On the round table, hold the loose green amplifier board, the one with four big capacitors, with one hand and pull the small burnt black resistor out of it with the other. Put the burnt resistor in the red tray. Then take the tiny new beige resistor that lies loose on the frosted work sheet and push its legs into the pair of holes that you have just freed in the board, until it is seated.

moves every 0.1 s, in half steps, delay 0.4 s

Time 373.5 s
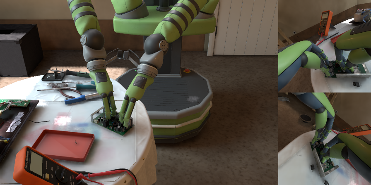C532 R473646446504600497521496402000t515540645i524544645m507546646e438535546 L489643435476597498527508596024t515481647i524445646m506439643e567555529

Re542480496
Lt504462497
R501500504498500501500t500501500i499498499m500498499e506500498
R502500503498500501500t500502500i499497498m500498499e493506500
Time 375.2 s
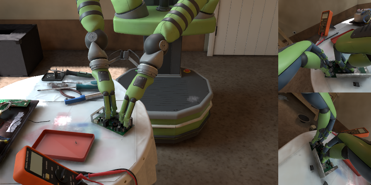C532 R474646446500600492521492403000t515538645i524546644m506546644e448530545 L489643435476597498526508596024t515481647i524445646m506439643e567555529

hold
hold
hold
hold
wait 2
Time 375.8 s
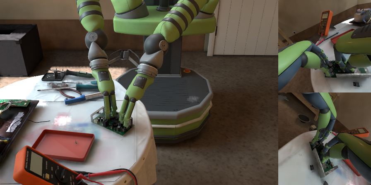C532 R474646446500600492522492403000t515538645i524546644m505546645e447530545 L489643435476597498526508596024t515481647i524445646m506439643e567555529

Ri500499499
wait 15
Ri499498499
hold
hold
Rt500500499
hold
Rt500499499 Lt503462497
Ri500499500
Rt500497500
hold
Rt500497499
Rt500499499
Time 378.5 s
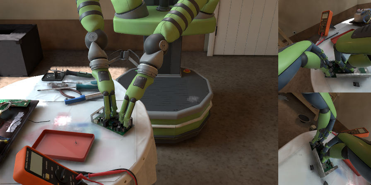C532 R474646446500600492522492403000t515539645i525547645m505546645e447530545 L489643435476597498526508596024t515481647i524445646m506439643e567555529

hold
Rt500497499
Rm500500499
hold
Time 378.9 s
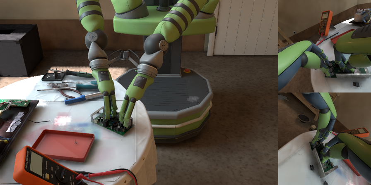C532 R474646446500600492522492403000t515539645i525547645m505546645e447530545 L489643435476597498526508596024t515481647i524445646m506439643e567555529

hold
Rt499498499
hold
hold
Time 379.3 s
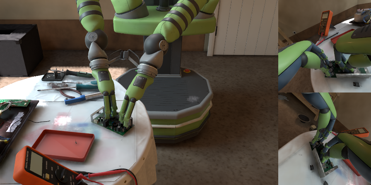C532 R473646446500600492522492403000t515539645i525547645m505546644e447530545 L489643435476597498526508596024t515481647i524445646m506439643e567555529

Rt500497499
hold
Rm499500500
hold
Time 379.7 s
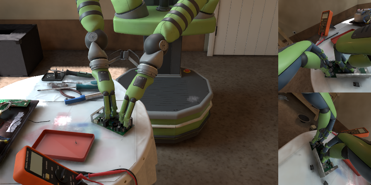C532 R473646446500600492522492403000t515539645i525547645m505546644e447530545 L489643435476597498526508596024t515481647i524445646m506439643e567555529

hold
hold
R500502503
hold
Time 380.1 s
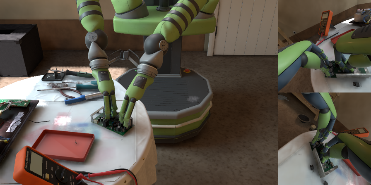C532 R474646446500600492522492403000t515539645i525547645m505546644e447530545 L489643435476597498526508596024t515481647i524445646m506439643e567555529

hold
Rm501500500
hold
hold
hold
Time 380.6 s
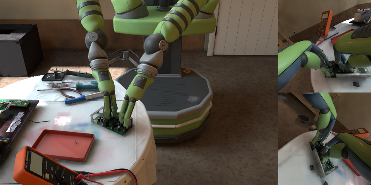C532 R474646446500600492522492403000t515539645i525547645m505546644e447530545 L489643435476597498526508596024t515481647i524445646m506439643e567555529

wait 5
Rt500496499
Rm499500500
hold
hold
hold
hold
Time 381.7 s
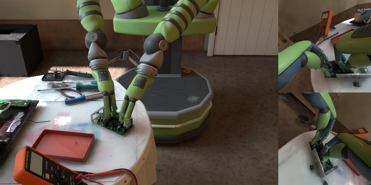C532 R473646446500600492521492403000t516539645i525547645m505546644e447530545 L489643435476597498526508596024t515481647i524445646m506439643e567555529

hold
hold
Rm501500500
hold
hold
Rt499496499i500499499
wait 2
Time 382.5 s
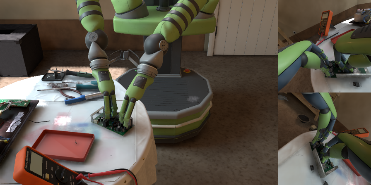C532 R474646446500600492522492403000t516539645i525547645m505546644e447530545 L489643435476597498526508596024t515481647i524445646m506439643e567555529

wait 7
Rm499500500
hold
Rt500496499
Ri499498500
hold
hold
